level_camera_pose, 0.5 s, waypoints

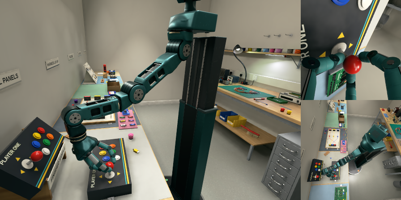R -149 457 498, 73 68 -9, 67 -74 -9, 31, tips 0 -22 153, 22 13 153, -21 12 153. Base. Camera 553, 1 33 94, 100 -4 0
R463614375573568491567426491031t500500500i500500500m500500500 B500500500

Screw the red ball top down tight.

R463614375559567456554426459012t500516492i478488488m522487487
